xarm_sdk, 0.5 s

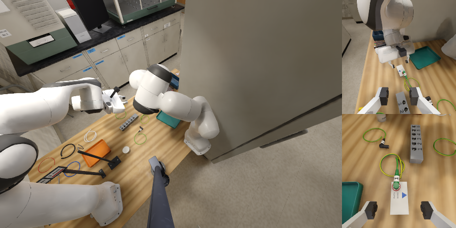R 483 -192 72, -28 65 -70, 92 40 0, 72. L 487 -28 250, 1 -86 -51, -100 -2 0, 34. Camera -104 -36 897, 42 -27 -86, -54 -84 0
right.set_servo_cartesian([483.2, -191.6, 72.5, -179.9, -45.3, 113.3])
right.set_gripper_position(762)
left.set_servo_cartesian([487.4, -27.8, 249.7, 179.8, -59.2, -88.9])
left.set_gripper_position(362)

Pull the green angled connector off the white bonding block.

right.set_servo_cartesian([482.2, -187.9, 63.1, -180.3, -45.0, 113.5])
right.set_gripper_position(742)
left.set_servo_cartesian([487.4, -28.0, 250.0, 179.8, -59.2, -88.9])
